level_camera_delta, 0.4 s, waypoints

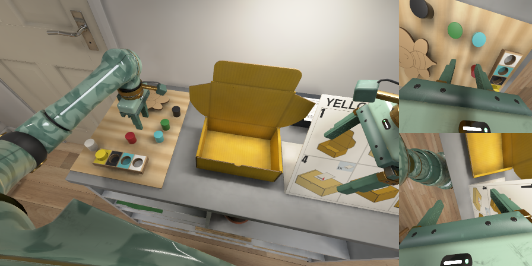R 271 326 172, -25 97 5, 19 0 98, 110. L -192 488 403, -2 100 -1, -20 -1 -98, 44. Base. Head 20 54. Camera 568, 0 81 58, 100 0 0

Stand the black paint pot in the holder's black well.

R500500500500500500500 L599512585501500500500 B500500500 E499500
